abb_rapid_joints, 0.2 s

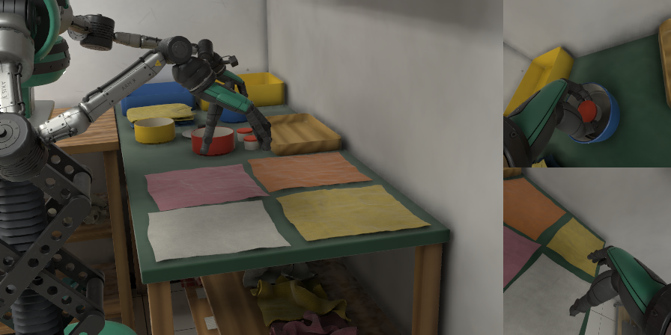R joints -1 47 16 124 45 -82 15, 441 -362 170, 0 0 -100, 100 0 0, 96, tips 15 -12 123, 21 106 124, 4 106 125, -13 107 122, -28 104 102. L joints 55 55 -59 62 44 -51 52, 601 511 44, 0 -1 -100, -81 -59 0, 38, tips 15 -20 124, 24 -72 125, 7 -74 125, -10 -42 56, -22 -42 51. Torso joints 283. Base. Camera 227 -1599 533, 19 93 -31, 98 -21 -4
T_ROB_R: MoveAbsJ [-0.6,46.5,15.7,123.8,44.8,-82.1,14.6], vmax, fine, tool0;
T_ROB_R: g_MoveTo 96.0;
T_ROB_R: Set_thumb [14.9,-12.0,123.1];
T_ROB_R: Set_index [21.1,105.6,124.2];
T_ROB_R: Set_middle [3.9,106.3,125.3];
T_ROB_R: Set_ring [-12.6,106.7,121.6];
T_ROB_R: Set_little [-28.2,104.4,102.2];
T_ROB_L: MoveAbsJ [55.4,55.5,-58.8,61.9,44.1,-51.0,51.7], vmax, fine, tool0;
T_ROB_L: g_MoveTo 37.9;
T_ROB_L: Set_thumb [15.2,-19.7,124.2];
T_ROB_L: Set_index [24.0,-71.7,125.1];
T_ROB_L: Set_middle [6.8,-73.6,125.4];
T_ROB_L: Set_ring [-10.1,-42.2,55.9];
T_ROB_L: Set_little [-22.1,-42.2,50.9];
Set_torso [283.2];
Set_base [0.0,0.0,0.0];

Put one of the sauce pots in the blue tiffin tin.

T_ROB_L: MoveAbsJ [55.3,55.3,-58.8,61.5,44.0,-50.6,51.6], vmax, fine, tool0;
T_ROB_L: g_MoveTo 23.4;
T_ROB_L: Set_thumb [16.1,-29.9,122.9];
T_ROB_L: Set_index [22.6,-66.7,124.3];
T_ROB_L: Set_middle [6.6,-67.6,123.9];
T_ROB_L: Set_ring [-10.5,-41.7,56.6];
T_ROB_L: Set_little [-21.7,-42.2,50.8];
